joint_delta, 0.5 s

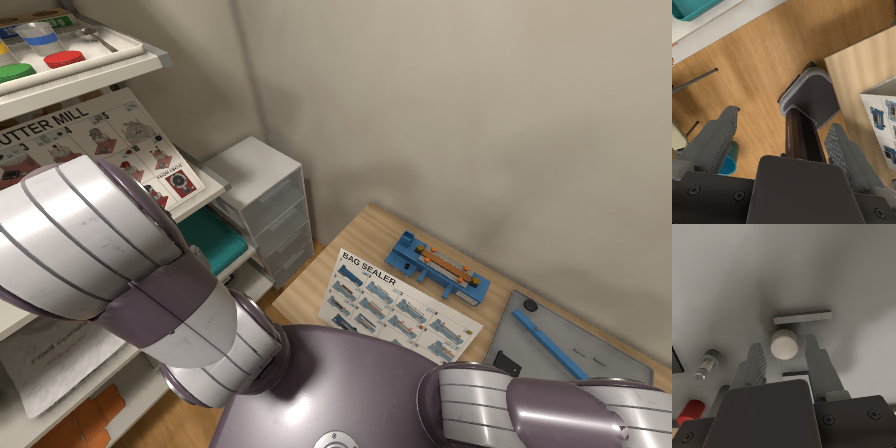R joints 86 63 23 77 0 18 -64, 90 -604 37, 0 0 -100, -38 -93 0, 43. L joints 63 -15 25 121 0 49 -35, 171 410 391, 0 1 -100, 48 -88 0, 94. Torso joints 796. Base. Camera 12 15 904, 59 14 -80, 22 -97 0

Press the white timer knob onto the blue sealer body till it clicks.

R501524503483504486496460 L500500500500500500501500 B500500500
